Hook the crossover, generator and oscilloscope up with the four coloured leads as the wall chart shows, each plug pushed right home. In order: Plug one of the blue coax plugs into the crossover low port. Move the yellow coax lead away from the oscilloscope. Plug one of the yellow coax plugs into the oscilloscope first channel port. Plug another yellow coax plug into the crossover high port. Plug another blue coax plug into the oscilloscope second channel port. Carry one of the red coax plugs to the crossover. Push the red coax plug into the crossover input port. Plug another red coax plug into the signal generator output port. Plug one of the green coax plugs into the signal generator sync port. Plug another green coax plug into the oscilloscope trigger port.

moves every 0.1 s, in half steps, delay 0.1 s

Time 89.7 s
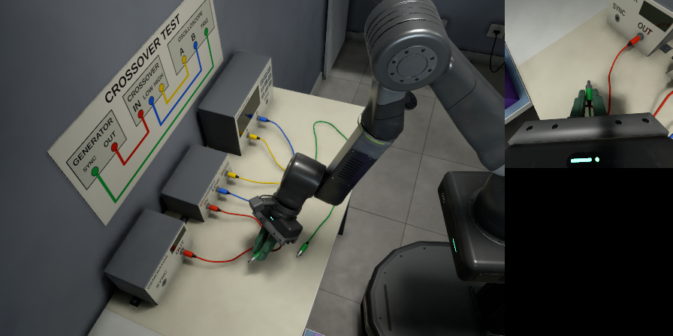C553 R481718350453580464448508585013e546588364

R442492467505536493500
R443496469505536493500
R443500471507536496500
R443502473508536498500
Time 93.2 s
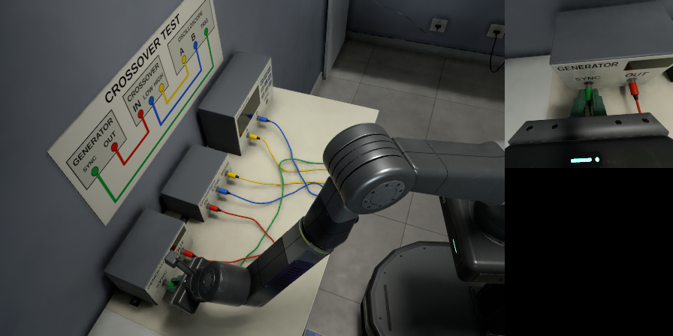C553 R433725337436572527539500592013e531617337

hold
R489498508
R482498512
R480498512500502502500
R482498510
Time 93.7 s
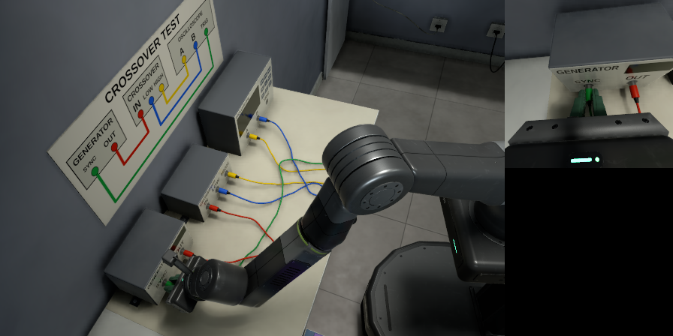C553 R431725338437573527540500592013e530618337

R480498510
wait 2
R480498510
hold
R485498507
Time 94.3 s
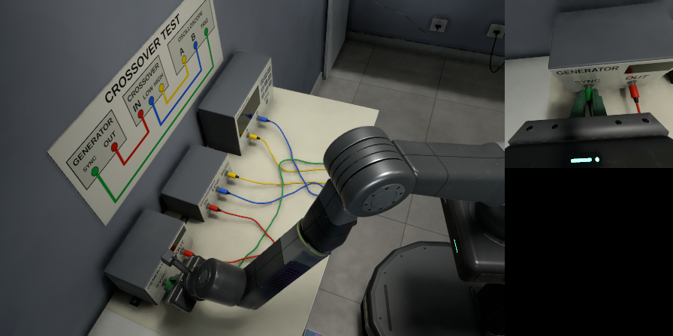C553 R431725338438573527540500592013e530618336

R495498503
R500498502
R502498502
R503498504
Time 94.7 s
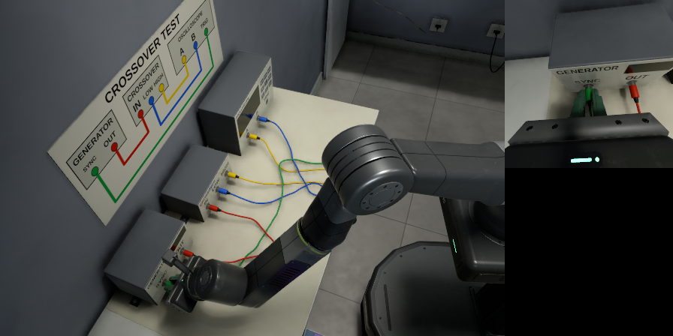C553 R431725338436572527540500592013e530617337

hold
hold
R502498502502500500521
hold
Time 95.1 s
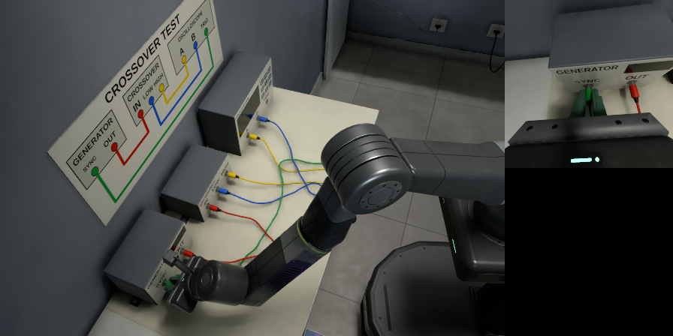C553 R431725338436572528540500592013e530617337

hold
hold
hold
hold
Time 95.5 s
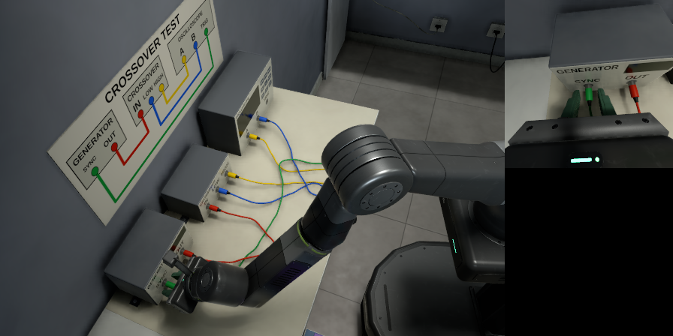C553 R432725338436572528540499592034e530617337

R506494501498498500500
R510488500498492498500
R518480498497486495500
R526476499496480491500
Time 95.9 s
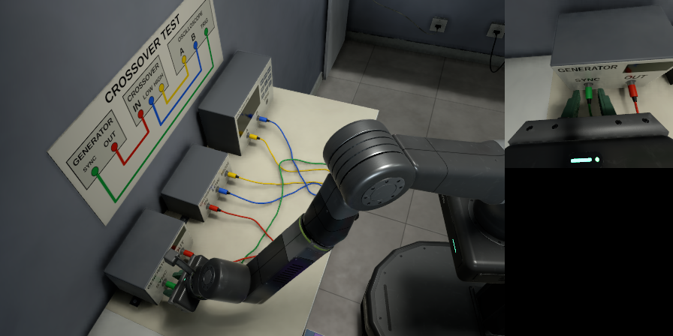C553 R433723337436573523535500594034e532614338

R537474503498474488500
R551472508498470488500
R564474512496466489500
R571480516495464487500
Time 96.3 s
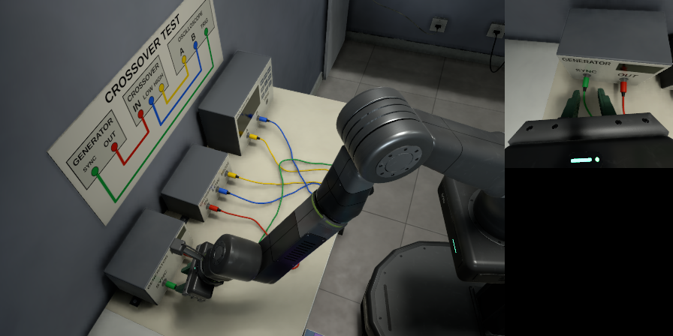C553 R443717338439579508513500599034e537602344

R574486522498464488500
R578490523498464490500
R583496528498464490500e526460536
R588500529498462492500
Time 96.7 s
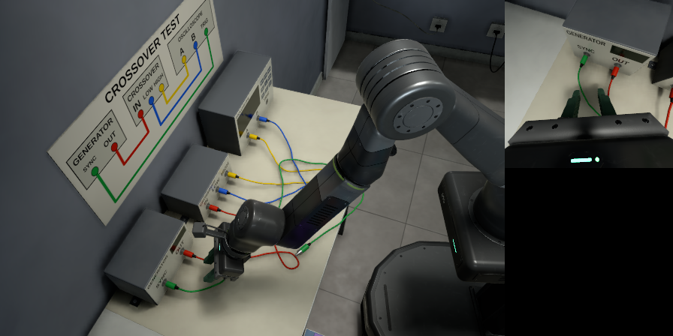C553 R459715343446584491486502599034e543592352

R588502529499462494500
R590504533499462496500
R591508535500462498500
R591512535500462498500
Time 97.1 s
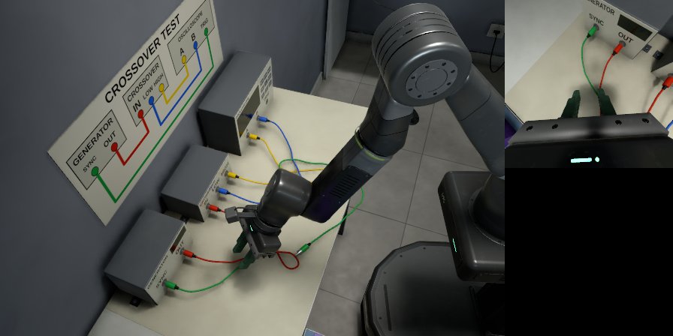C553 R478715350453585476459503591034e548585361

R589514535500462498500
R586516533500462500500
R584518532502462500500
R579522529502462500500
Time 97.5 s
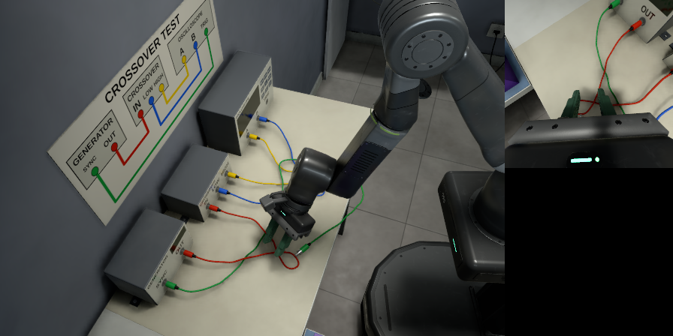C553 R497719357462585464435502576034e550584372

R571522526502466502500
R555522519500470502500
R539518512500476502500
R526514509500482502500
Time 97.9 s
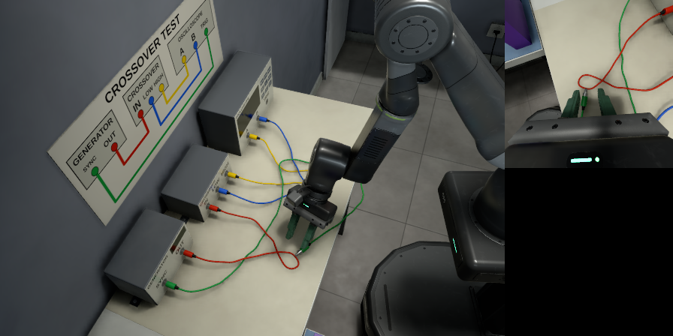C553 R508724362469585457419501559034e549586381

R517508505500488502500
R511504502500492502500
R506502501
hold
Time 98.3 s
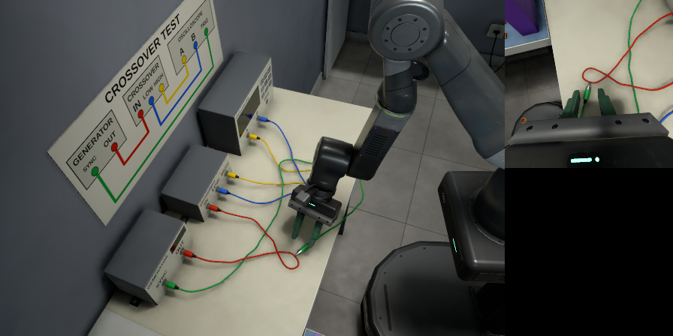C553 R511725363471585456416499554034e548587383

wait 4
R500498498
hold
hold
hold
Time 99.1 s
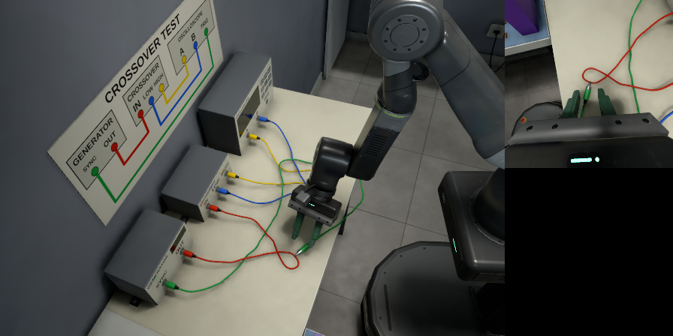C553 R511725362471585456416499554034e548587383

R505514495500502500500
R506528491
R502532489500502500500
R501528494
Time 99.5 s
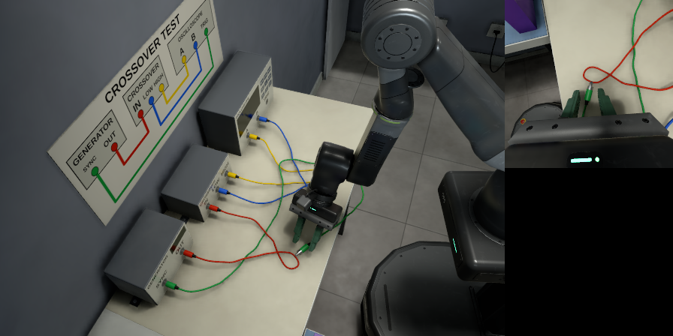C553 R511730361471585456416500555034e544591381

R501520496
R502510498
hold
R500500500
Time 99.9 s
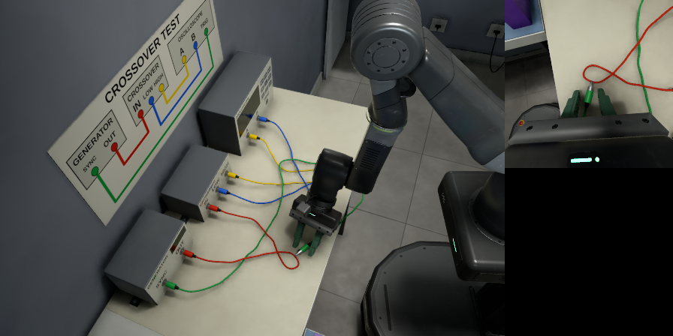C553 R511733360471585456417500555034e542594380

hold
hold
R502498500500500500467
hold
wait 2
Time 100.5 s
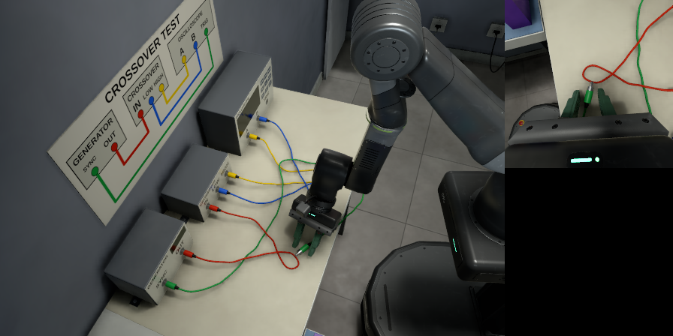C553 R511733361471585456417500555013e542594380

R502500500
hold
R502498500
R501486506500504500500
R501472516498510498500
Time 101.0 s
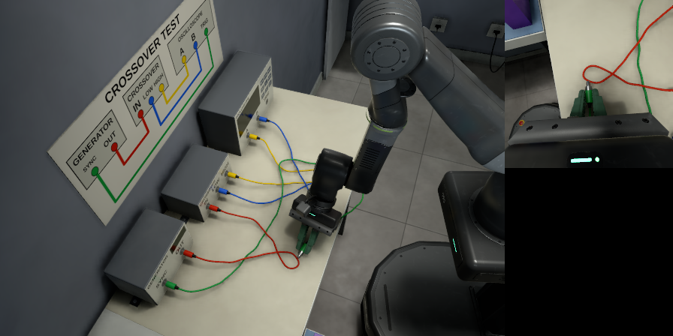C553 R511732361470585456417500556013e543593381

R501458535496516499500
R501452553496522499500
R501452573498528498500
R502456589497532496500
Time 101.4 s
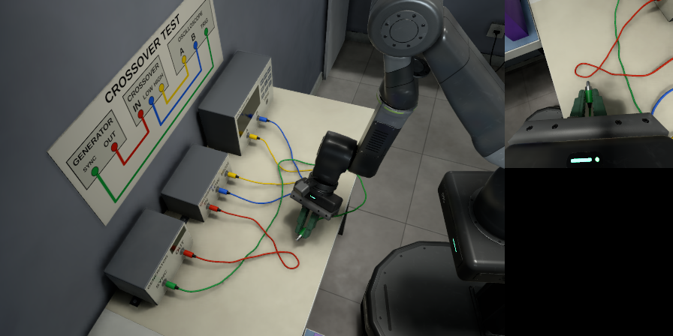C553 R511722372464584459427502568013e552585388

R502464600497536496500
R503472604499536496500
R501478606502534498500
R502484608500534498500
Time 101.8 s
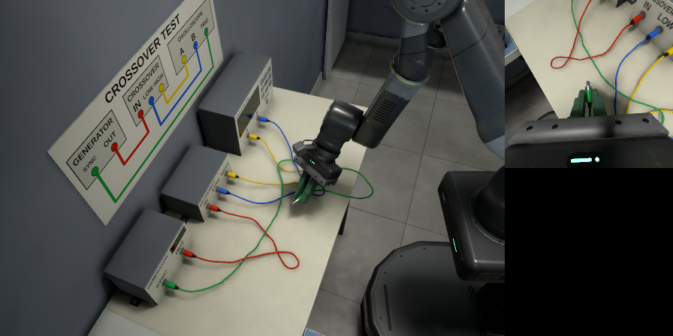C553 R511716397456585470450505587013e562581399

R502488608500532498500
R500492608500532500500
R499496606502532500500
R499498606502530498500
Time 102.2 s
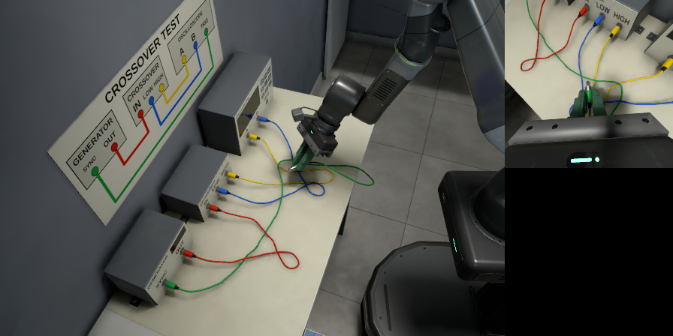C553 R511715418451585479469506595013e568581410

R497500607500530500500
R498504609500530500500
R495506607500532500500
R493508607500532500500
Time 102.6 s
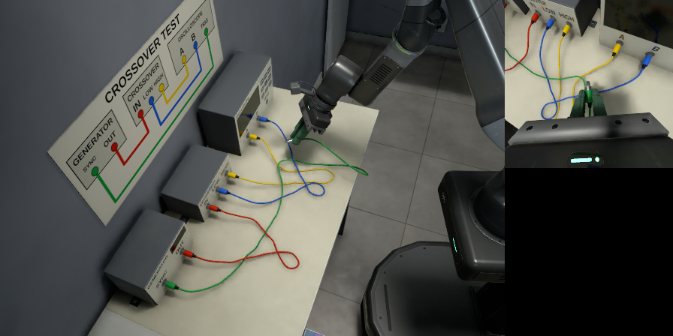C553 R510716442449585490492507599013e572585420

R491512606500532500500
R491514604500532502500
R486516603500534502500
R482520602498534502500
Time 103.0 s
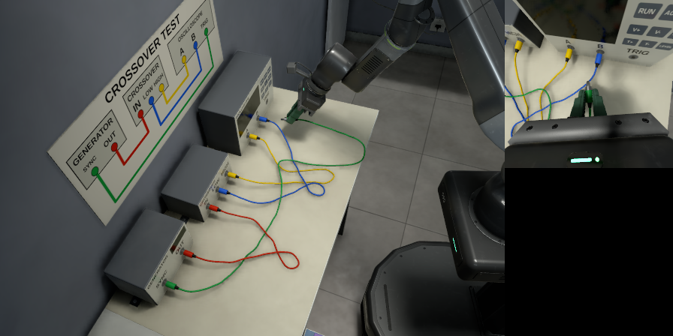C553 R507719465447585502516508598013e572593429

R479520586498530502500
R481518567498526502500
R483514544498522500500
R484512530498516500500
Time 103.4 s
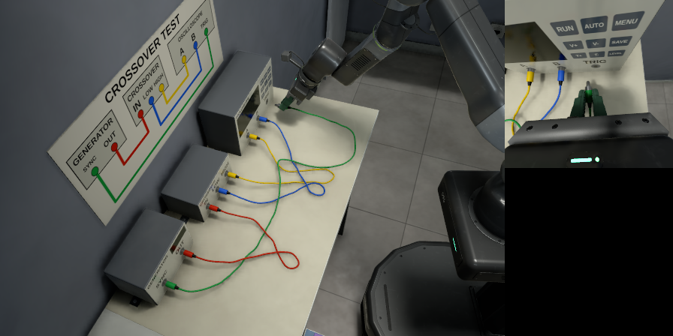C553 R503724481448585511535510593013e571601436

R489508517500508502500
R495502507500504502500
hold
R500498498
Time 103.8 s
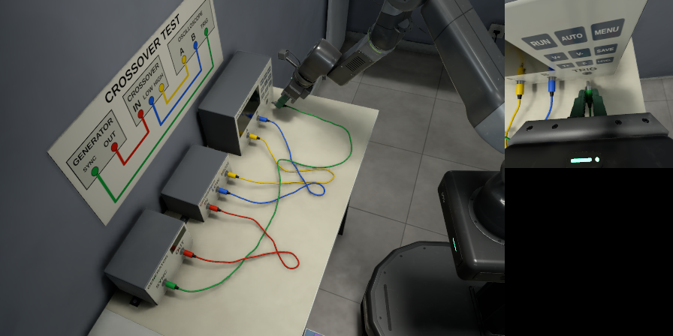C553 R501725483448584513540511591013e570603437

hold
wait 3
R504498497
hold
hold
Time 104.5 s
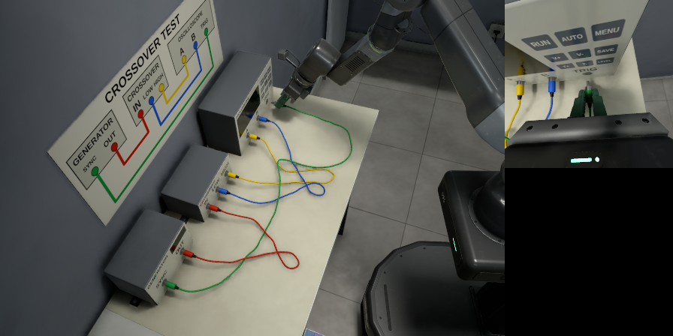C553 R501725483448584513539511591013e569603437

hold
R494498501
R486498503
R485498505
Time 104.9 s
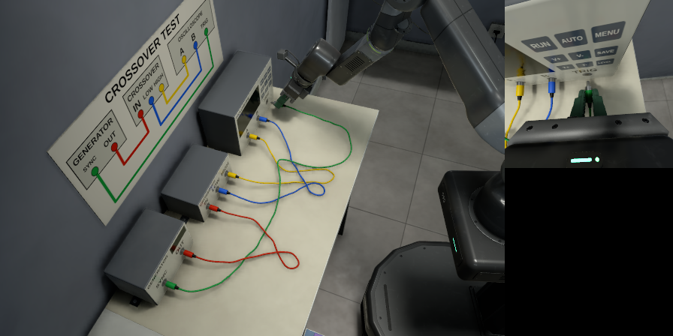C553 R500725484448584513539511591013e569604437

R485496505
R485496505
R485498505
R485498507
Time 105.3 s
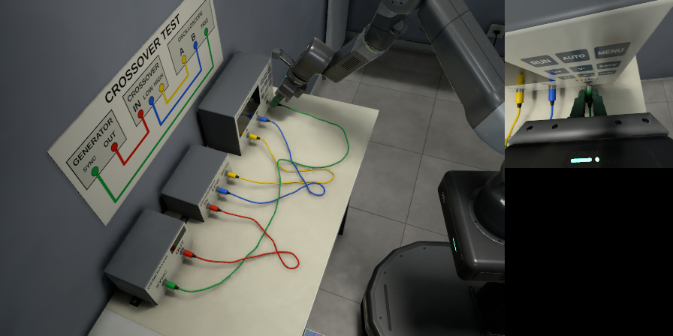C553 R496725485448584513539511591013e568605438

R481500508
R479500508
R481500508
R481500508502502502500
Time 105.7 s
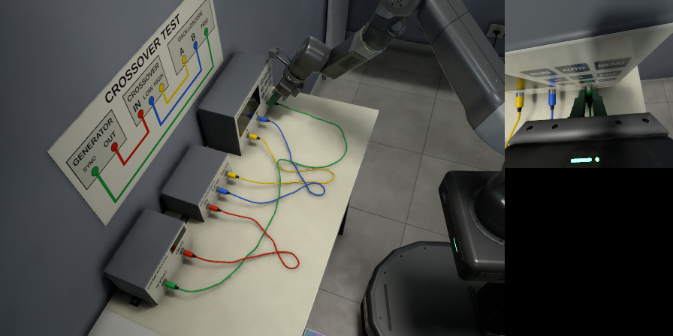C553 R495725486448585512539511591013e568607438

hold
hold
R481500508
hold
R487500505
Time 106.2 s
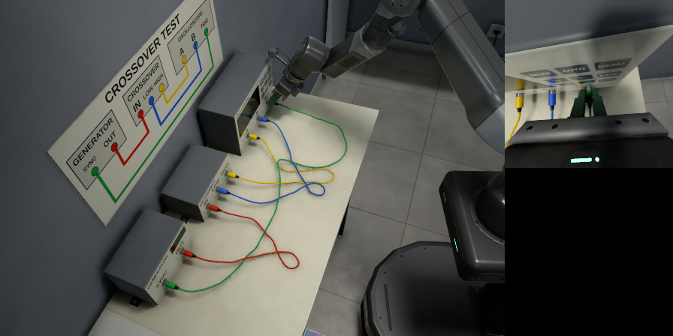C553 R495725486449585512540511591013e568607438

R494500501
R500500498
R504500497
hold
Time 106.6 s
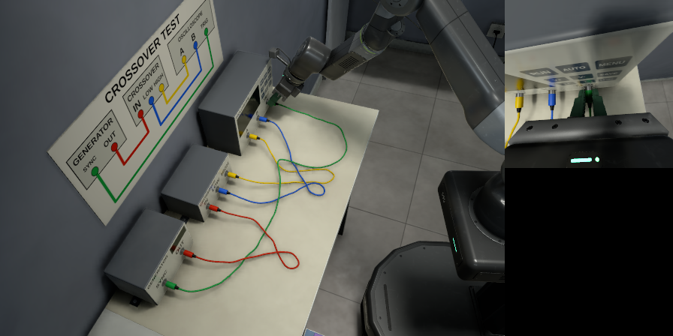C553 R495725486448584513540510591013e568606438

hold
R502498498500500500515
hold
hold
R504498497
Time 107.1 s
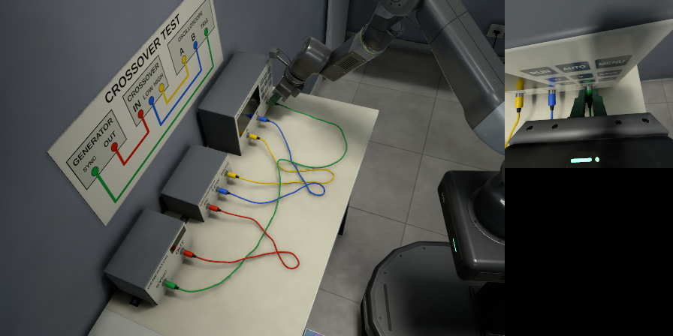C553 R495725486448584513540510591026e568606438

hold
R502498498
R502496498
R507484494
R515468493
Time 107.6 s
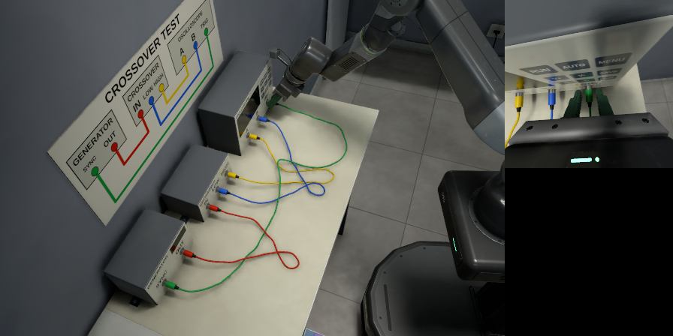C553 R495725486448584513540510591028e568605437

R528450486
R541436481
R556428474
R567424470
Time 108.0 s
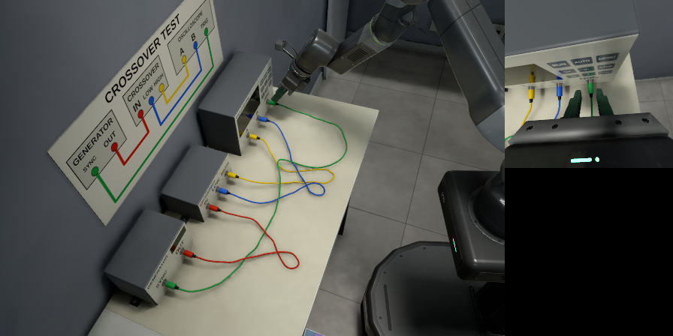C553 R502713483448584514540510591028e576593432

R569428468
R565434470
R556448474
R543460479
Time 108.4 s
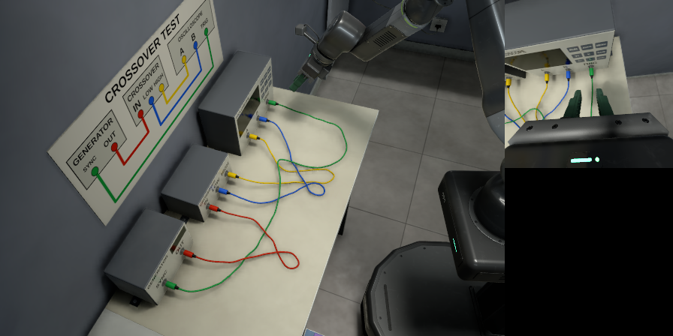C553 R516699477448584514540510591028e587579424

R524478487
hold
hold
hold
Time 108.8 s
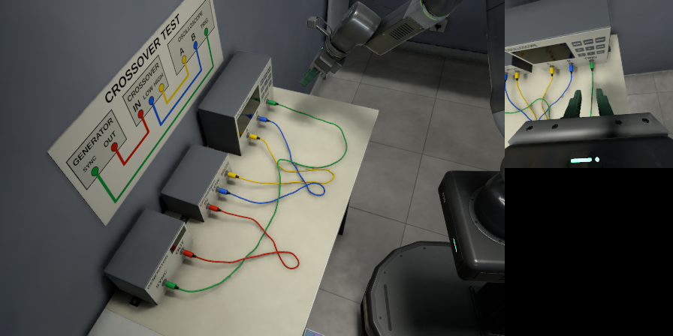C553 R520695475448584513540510591028e589576422

hold
hold
hold
hold
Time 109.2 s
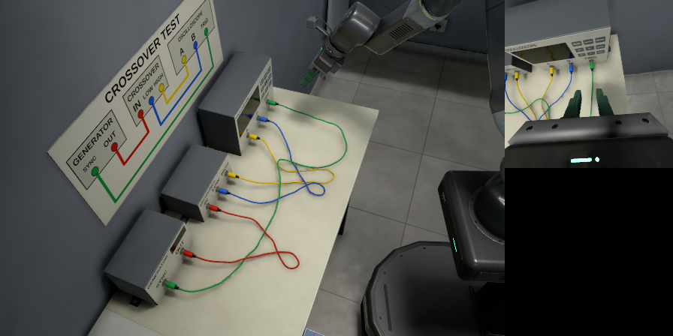C553 R520695475448584513540510591028e589577422

hold
hold
hold
hold
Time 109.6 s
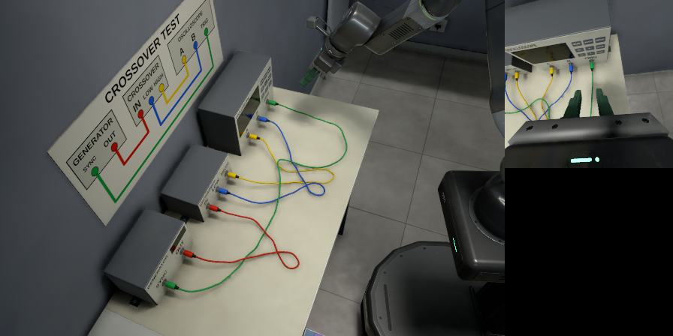C553 R520695475448584513540510591028e589577422

done
